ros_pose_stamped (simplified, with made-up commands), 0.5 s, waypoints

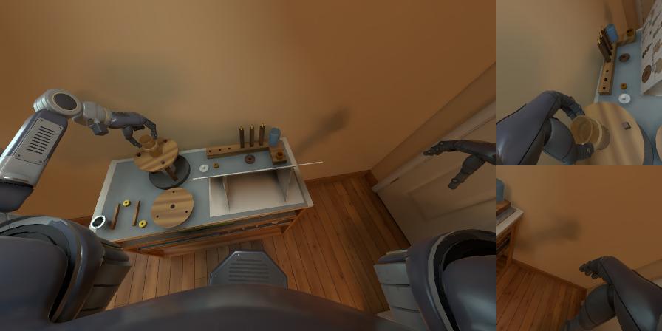R 392 -571 301, 0 0 -100, 100 0 0, 96, tips 15 -12 123, 21 106 124, 4 106 125, -13 107 122, -28 104 102. L 517 402 254, 0 -1 -100, -79 61 0, 43, tips 15 -16 125, 24 -74 126, 6 -74 125, -10 -43 56, -22 -42 51. Base. Head 2 57. Camera 103 2 723, 55 2 -84, 3 -100 0
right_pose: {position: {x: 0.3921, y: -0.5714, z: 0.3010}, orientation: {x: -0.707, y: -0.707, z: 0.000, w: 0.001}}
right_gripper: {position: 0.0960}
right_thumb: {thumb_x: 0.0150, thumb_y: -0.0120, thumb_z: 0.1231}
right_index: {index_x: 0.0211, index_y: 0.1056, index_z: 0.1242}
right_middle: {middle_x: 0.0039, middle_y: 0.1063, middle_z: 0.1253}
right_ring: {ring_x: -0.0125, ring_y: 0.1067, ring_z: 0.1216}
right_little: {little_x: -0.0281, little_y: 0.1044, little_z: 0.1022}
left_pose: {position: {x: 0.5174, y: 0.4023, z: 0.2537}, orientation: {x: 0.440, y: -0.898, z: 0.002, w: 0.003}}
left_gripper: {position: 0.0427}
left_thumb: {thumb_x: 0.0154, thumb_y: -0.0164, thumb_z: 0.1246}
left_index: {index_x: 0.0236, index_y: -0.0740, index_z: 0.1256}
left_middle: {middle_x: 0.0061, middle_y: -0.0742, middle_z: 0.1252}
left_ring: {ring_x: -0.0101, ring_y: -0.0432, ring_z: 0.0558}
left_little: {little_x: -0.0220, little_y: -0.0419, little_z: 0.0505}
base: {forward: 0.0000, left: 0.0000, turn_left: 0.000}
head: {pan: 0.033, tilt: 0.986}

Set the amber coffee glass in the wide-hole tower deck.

right_pose: {position: {x: 0.3919, y: -0.5715, z: 0.3010}, orientation: {x: -0.707, y: -0.707, z: 0.000, w: 0.001}}
left_pose: {position: {x: 0.5184, y: 0.4021, z: 0.2420}, orientation: {x: 0.440, y: -0.898, z: 0.000, w: 0.007}}
left_gripper: {position: 0.0277}
left_thumb: {thumb_x: 0.0154, thumb_y: -0.0314, thumb_z: 0.1217}
left_index: {index_x: 0.0229, index_y: -0.0663, index_z: 0.1244}
left_middle: {middle_x: 0.0060, middle_y: -0.0664, middle_z: 0.1232}
left_ring: {ring_x: -0.0102, ring_y: -0.0434, ring_z: 0.0557}
left_little: {little_x: -0.0213, little_y: -0.0411, little_z: 0.0512}
